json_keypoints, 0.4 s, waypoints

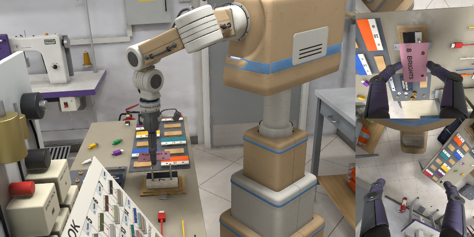R 283 30 528, 0 0 -100, 0 100 0, 126, tips 0 -74 146, 0 74 147. L 23 550 116, 0 1 -100, -81 58 0, 50, tips 0 33 146, 0 -34 146. Base. Camera -804 1058 623, 75 -55 -38, -61 -79 -6
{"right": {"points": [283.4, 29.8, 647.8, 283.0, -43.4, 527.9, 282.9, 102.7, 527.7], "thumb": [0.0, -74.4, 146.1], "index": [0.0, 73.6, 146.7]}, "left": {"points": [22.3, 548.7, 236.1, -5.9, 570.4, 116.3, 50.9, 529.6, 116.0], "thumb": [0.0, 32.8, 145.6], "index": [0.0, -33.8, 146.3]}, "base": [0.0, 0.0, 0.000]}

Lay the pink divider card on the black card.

{"right": {"points": [283.4, 30.5, 647.3, 283.0, -42.8, 527.4, 283.0, 103.3, 527.2]}, "left": {"points": [15.8, 533.2, 222.7, -6.5, 549.1, 102.7, 38.3, 516.9, 102.8], "thumb": [0.0, 16.1, 141.7], "index": [0.0, -7.9, 139.3]}}
